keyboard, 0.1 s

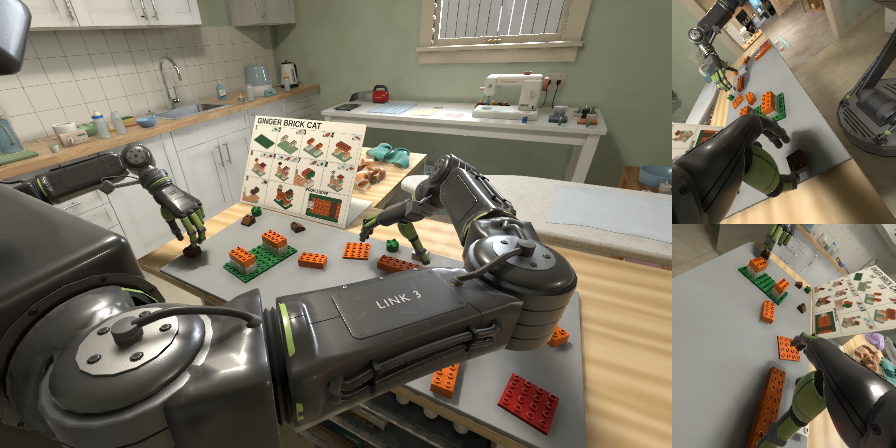R 101 425 589, 0 100 0, -77 0 63, 96, tips 15 -31 112, 21 124 112, 4 125 113, -12 125 109, -29 120 89. L -405 431 696, 3 100 -1, -88 3 47, 46, tips 15 -16 124, 24 -77 125, 6 -77 125, -10 -40 66, -21 -39 59. Base. Camera 490, -3 51 86, 100 6 0

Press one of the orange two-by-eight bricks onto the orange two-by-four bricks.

R> d8 s2 q2 L> x1
